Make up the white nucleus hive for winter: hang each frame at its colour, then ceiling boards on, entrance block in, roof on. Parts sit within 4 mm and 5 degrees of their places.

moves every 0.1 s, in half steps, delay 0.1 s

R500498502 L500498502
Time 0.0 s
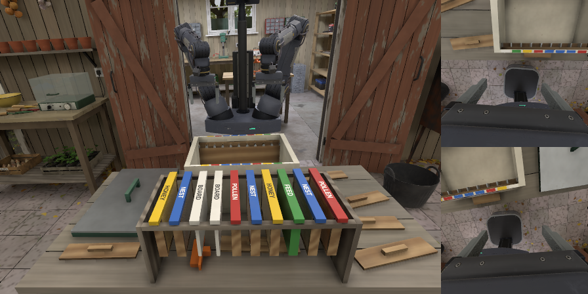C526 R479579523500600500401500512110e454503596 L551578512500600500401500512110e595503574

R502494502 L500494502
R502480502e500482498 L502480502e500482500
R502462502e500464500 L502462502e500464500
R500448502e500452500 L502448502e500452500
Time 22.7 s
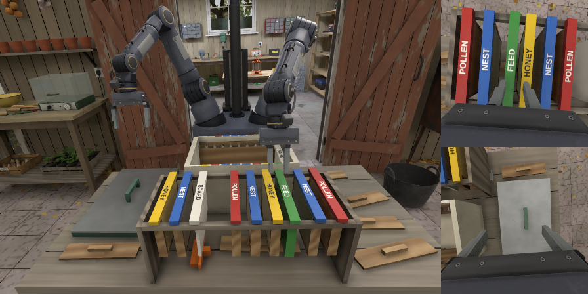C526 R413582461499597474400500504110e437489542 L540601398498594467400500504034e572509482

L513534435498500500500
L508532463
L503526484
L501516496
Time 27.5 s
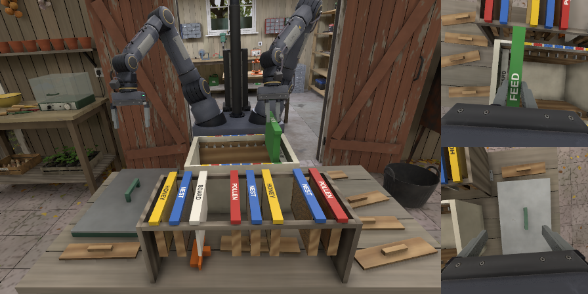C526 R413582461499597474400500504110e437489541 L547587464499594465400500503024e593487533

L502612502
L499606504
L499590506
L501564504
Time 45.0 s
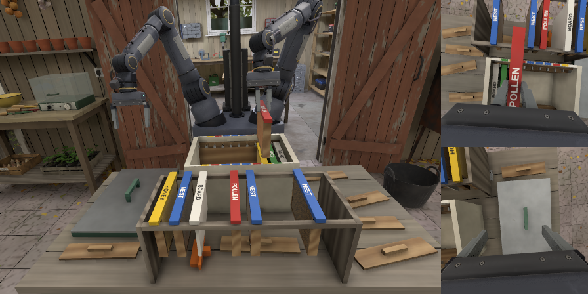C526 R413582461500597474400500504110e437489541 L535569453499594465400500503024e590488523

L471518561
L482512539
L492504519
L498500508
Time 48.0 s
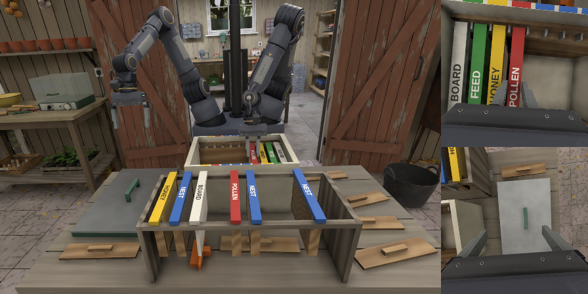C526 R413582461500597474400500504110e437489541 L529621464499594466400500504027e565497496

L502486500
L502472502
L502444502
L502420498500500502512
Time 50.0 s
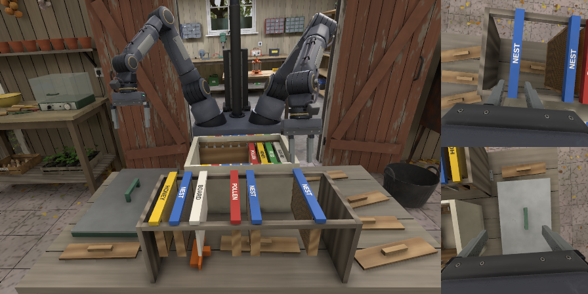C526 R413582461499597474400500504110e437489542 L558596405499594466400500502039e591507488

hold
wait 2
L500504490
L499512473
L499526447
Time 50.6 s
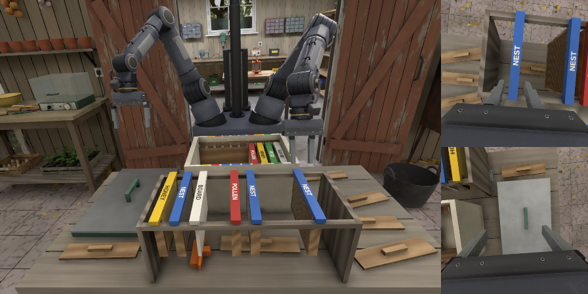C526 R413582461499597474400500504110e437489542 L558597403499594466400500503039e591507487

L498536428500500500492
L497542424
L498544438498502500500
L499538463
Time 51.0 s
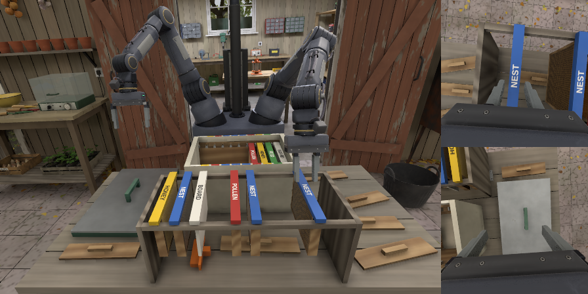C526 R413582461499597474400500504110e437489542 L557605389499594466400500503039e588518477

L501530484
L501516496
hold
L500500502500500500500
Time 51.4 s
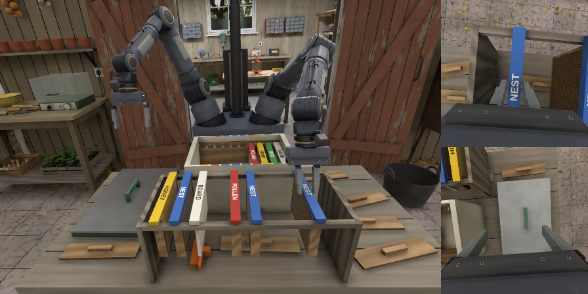C526 R413582461499597474400500504110e437489542 L557610386499594466400500503031e586523472

L500498502500500500468
hold
L502498502
hold
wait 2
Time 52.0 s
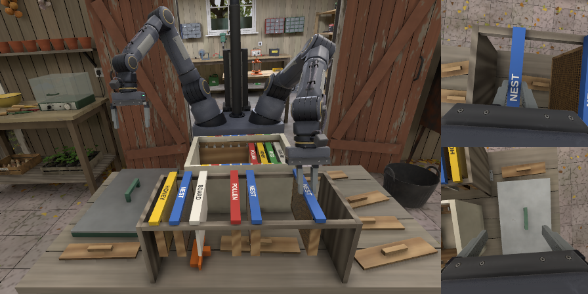C526 R413582461499597474400500504110e437489542 L557610386499594466400500503024e586524472

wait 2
L502486502
L502470502
L500438502
L500412502
L500392502
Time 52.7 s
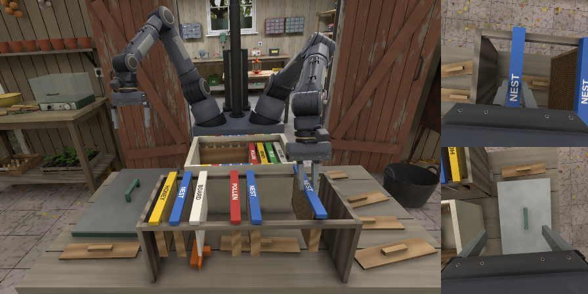C526 R413582461499597474400500504110e437489542 L557605386499594466400500503024e586521474

L500386502
L500382502e496476518
L499386504e495480515
L494410517e496476520
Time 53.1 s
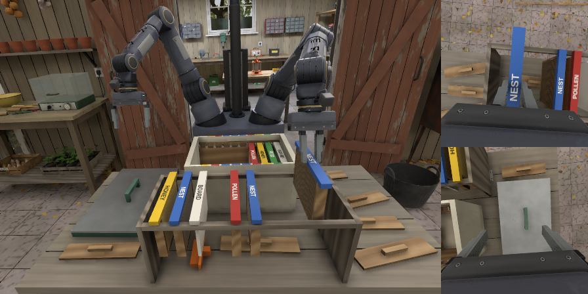C526 R413582461499597474400500504110e437489542 L557582386499594466400500504024e585515479

L485430536
L473462564
L462480588
L455498601
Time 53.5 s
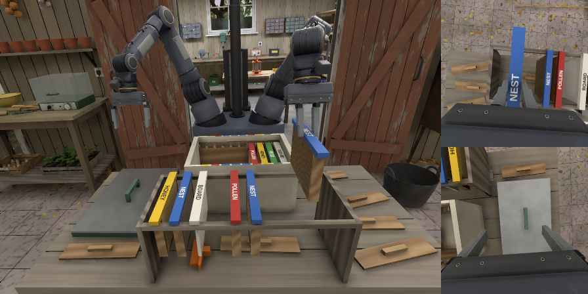C526 R413582461499597474400500504110e437489542 L555568390499594465400500503024e585508485

L452500607
L454502607
L451500608
L452500605
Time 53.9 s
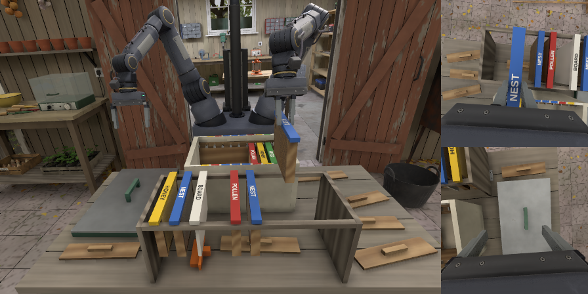C526 R413582461500597474400500504110e437489542 L544568413499594465400500503024e587498499

L451500608
L454500607
L452500607
L452502607
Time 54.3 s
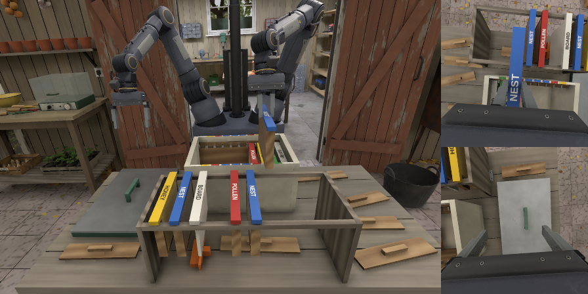C526 R413582461500597474400500504110e437489541 L535568432499594465400500503024e587492510

L452504605e500490531
L458514596
L462522586
L473520564
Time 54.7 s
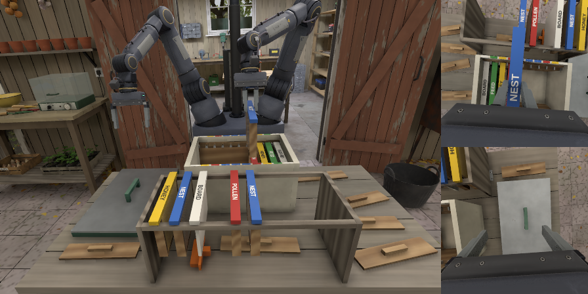C526 R413582461500597474400500504110e437489541 L524570455499594465400500503024e586489517

L483514542
L494506519
hold
L502498502
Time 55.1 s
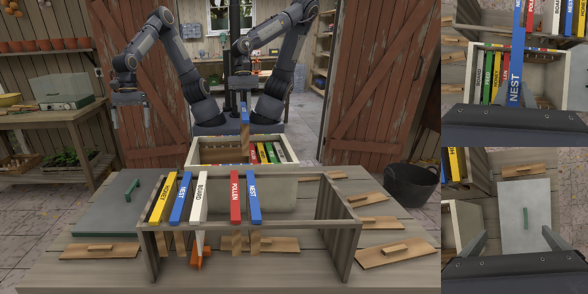C526 R413582461500597474400500504110e437489541 L520573465499594465400500503024e585488518

hold
L502500502
L500510502
L500528502
L500556502
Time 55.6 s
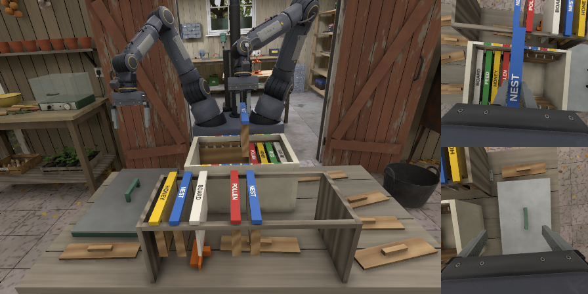C526 R413582461500597474400500504110e437489541 L520574465499594466400500503024e585488518

L502582502
L502602502
L502610502
L501614504
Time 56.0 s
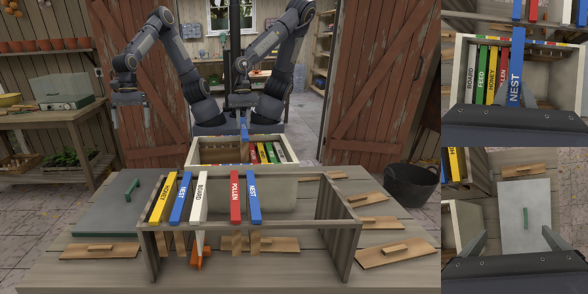C526 R413582461499597474400500504110e437489541 L519593464499594465400500503024e579490510

L503606505e439530437
L503590505e444530446
L502566502e455526460
L502546502e466520475
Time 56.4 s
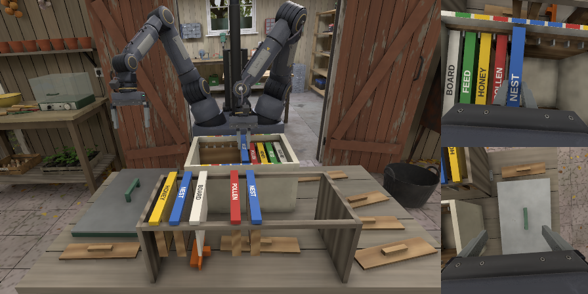C526 R413582461499597474400500504110e437489541 L519614464499594465400500503024e567495498

L504530503e475514483
L504522503e480512486
L504516501e486510489
L504510501e493508494
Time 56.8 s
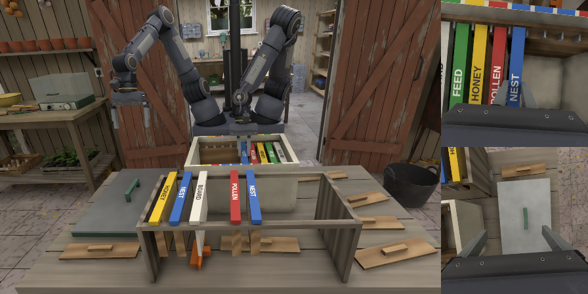C526 R413582461500597474400500504110e437489541 L520620465499594465400500503024e561499494

Le498504500
hold
hold
L502498502498500500510
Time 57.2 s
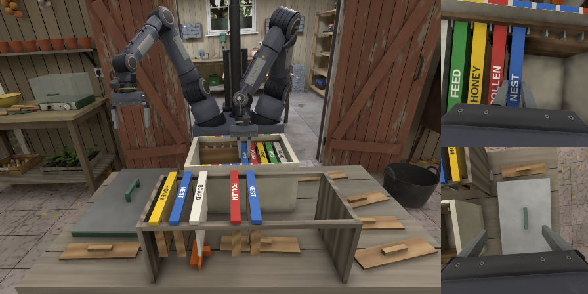C526 R413582461500597474400500504110e437489541 L520621465499594466400500503024e561499493

L502498502498498500503
hold
L502498500500500500500
hold
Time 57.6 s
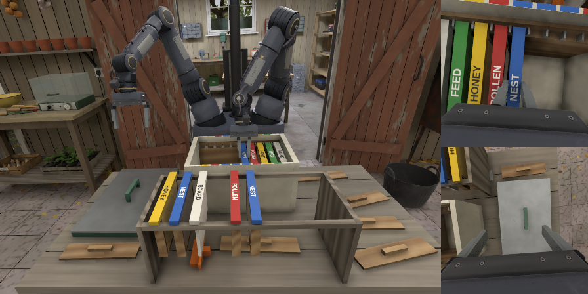C526 R413582461500597474400500504110e437489541 L520621465499594465400500503024e560499493

hold
L502494502
L502486502
L502474502
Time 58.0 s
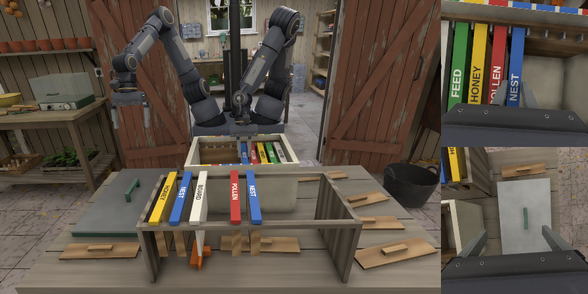C526 R413582461500597474400500504110e437489541 L520621464499594465400500503027e560499493

L502452502
L502428498500500500513
L502418488
L501424474
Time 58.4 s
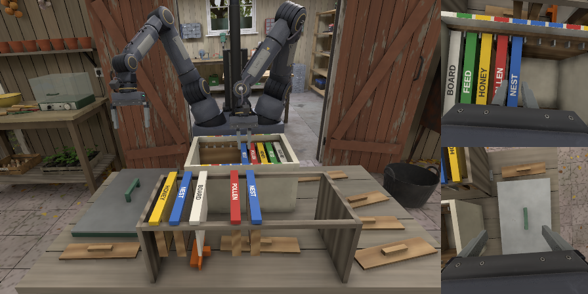C526 R413582461500597474400501504110e437489541 L520612464499594465400500503027e567495499

L501442447
L500464422
L501484404
L501490394
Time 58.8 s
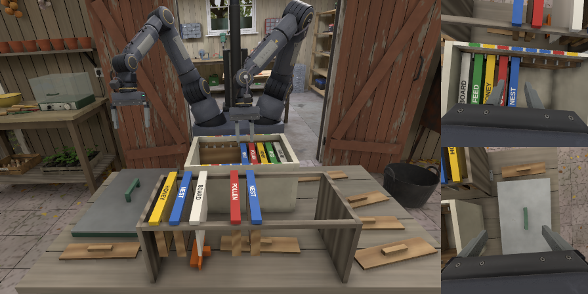C526 R413582461500597474400500504110e437489541 L520600454499594465400500503040e574494501

L502492392e503536447
L502492390
L502492392
L502492392
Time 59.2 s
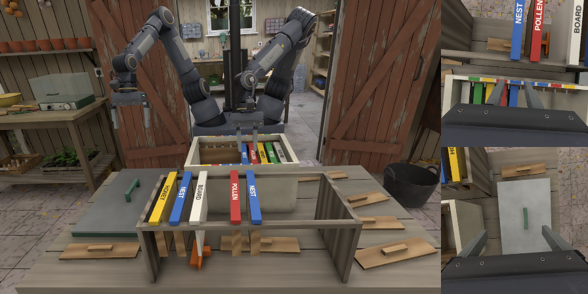C526 R413582461499597474400500504110e437489542 L520598429499594466400501503040e574501491

L502492402
L501492414500500502500
L500494439
L502496462
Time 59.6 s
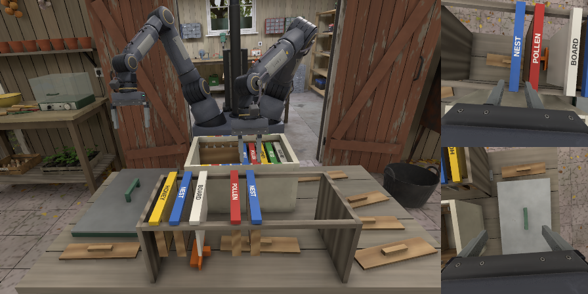C526 R413582461499597474400500504110e437489542 L520597410499594466400500503040e572509481

L502496482
hold
hold
hold
L500504490
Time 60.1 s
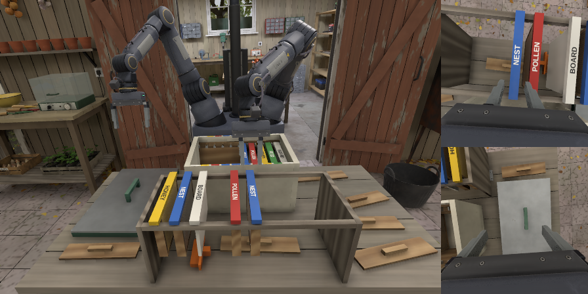C526 R413582461500597474400500504110e437489542 L520597406499594466400500503040e571512479

L499512473
L498524449
L498534430500500500492
L497542426
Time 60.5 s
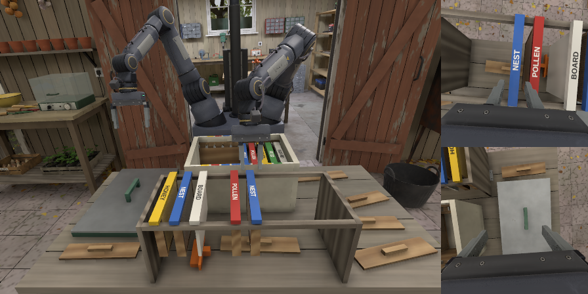C526 R413582461500597474400500504110e437489542 L520599400499594466400500503040e569516475

L498544440
L499538465498500500500
L501530484
L501516496
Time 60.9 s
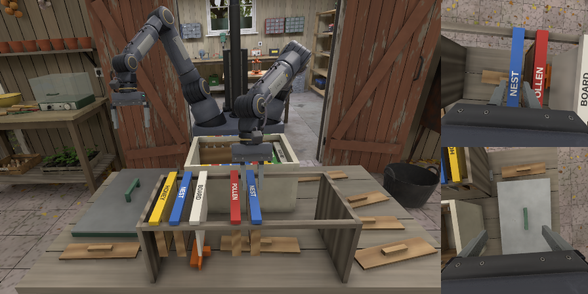C526 R413582461499597474400500504110e437489542 L519608388499594466400500503032e564528468

hold
hold
L502498502500500500468
hold
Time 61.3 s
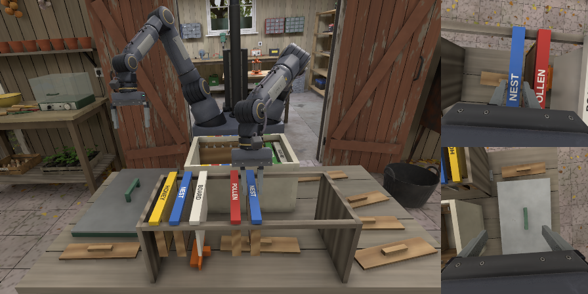C526 R413582461500597474400500504110e437489542 L519610387499594466400500503032e563529467

hold
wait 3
L502486502e506502499
L502468502
L504436501
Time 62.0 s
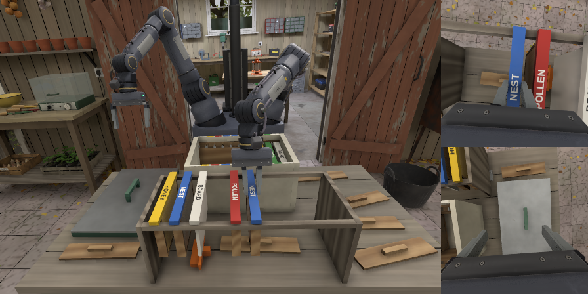C526 R413582461500597474400500504110e437489542 L519610387499594466400500503024e564530467

L502410502
L502390502
L500382502
L502378502
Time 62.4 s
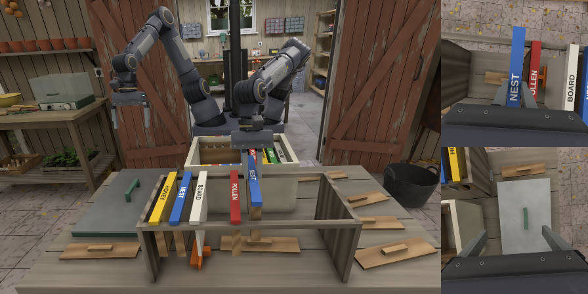C526 R413582461500597474400500504110e437489542 L519597387499594466400500503024e564524470

L501388506
L499408524
L497436546
L495464576e535446540
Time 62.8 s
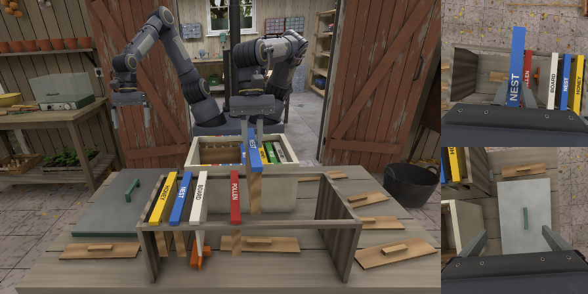C526 R413582461500597474400500504110e437489542 L518572389499594466400500503024e563518474

L494486601
L491498614
L490502618
L489502622
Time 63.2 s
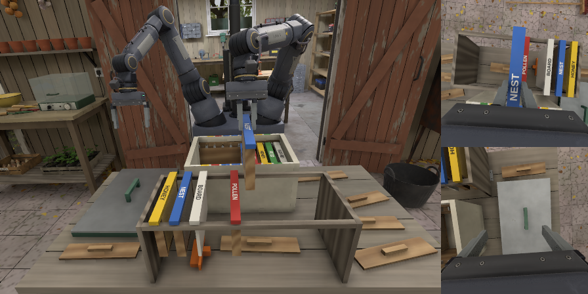C526 R413582461500597474400500504110e437489542 L517567407499594465400500503024e570506485

L489500622
L490500620
L490502618e522470553
L490502618
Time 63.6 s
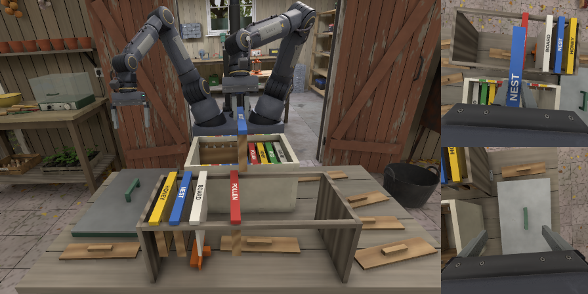C526 R413582461500597474400501504110e437489542 L514568431499594465400500503024e575496498

L490504620
L490512610
L492520598
L494520570
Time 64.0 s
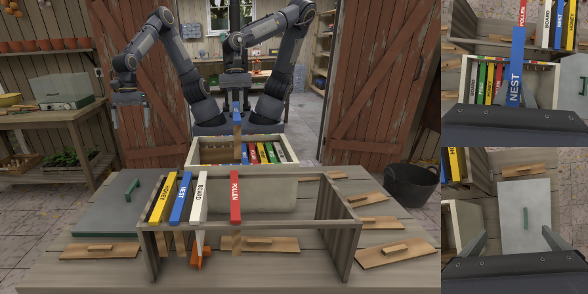C526 R413582461500597474400500504110e437489541 L512570455499594465400500503024e579491509

L497514542
L500508520
hold
L501498504
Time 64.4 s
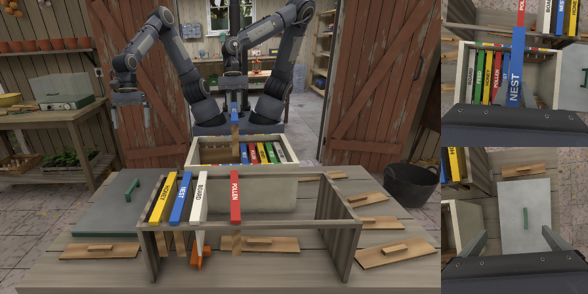C526 R413582461500597474400500504110e437489541 L511573465499594466400500503024e579489512

hold
L502500502
L502512502
L500528502
L500556502
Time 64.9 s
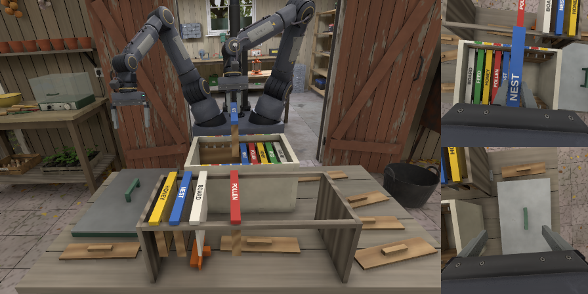C526 R413582461500597474400500504110e437489541 L511574465499594466400500503024e578489512

L500582502
L502602502
L504608503e455524448
L504614503e446530444
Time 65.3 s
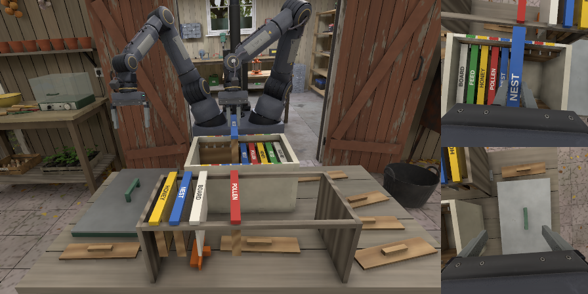C526 R413582461499597474400500504110e437489541 L510587465499594466400500503024e573492506

L502606502e441532449
L501588504e445530460
L501566504e457524471
L503544505e469518479
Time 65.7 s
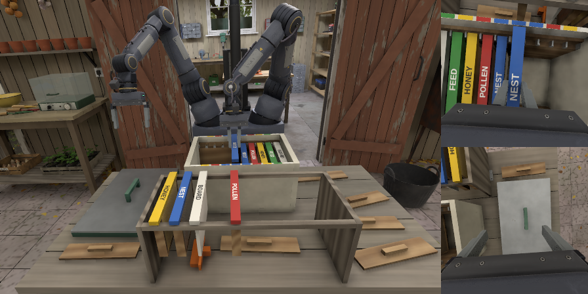C526 R413582461499597474400500504110e437489541 L510612465499594466400500503024e561498495

L504530503e478514485
L504524501e484512489
L504518501e487510491
L504508503
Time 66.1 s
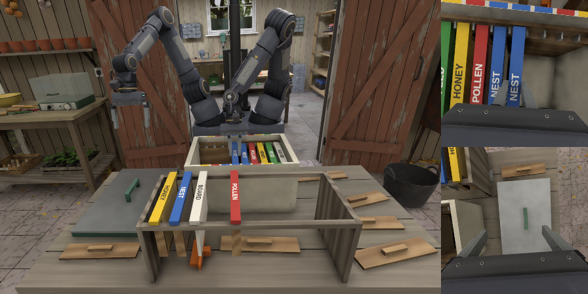C526 R413582461500597474400500504110e437489542 L510620465499594466400500503024e556501492

L504502503
hold
hold
R511500494500500502460 L502498502500500500510
